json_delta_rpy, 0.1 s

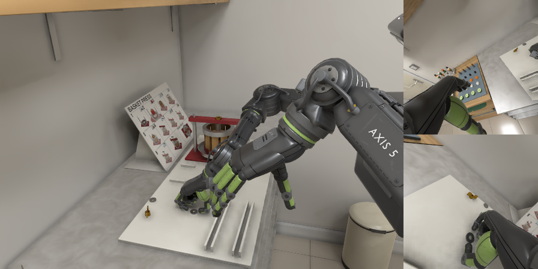R 565 -129 12, -1 1 -100, 98 -20 -1, 19, tips 17 23 106, 17 71 107, 6 44 75, -10 40 66, -22 39 59. L 405 248 318, 0 -1 -100, -100 -1 0, 96, tips 15 12 123, 21 -106 124, 4 -106 125, -13 -107 122, -28 -104 102. Base. Camera 436 693 626, 10 -92 -39, -99 -10 -4

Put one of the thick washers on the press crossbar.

{"right": {"position": {"x": 0.2, "y": 0.3, "z": -1.2}, "grip": 0.13, "index": {"index_x": 0.0, "index_y": -1.9, "index_z": 0.1}}}
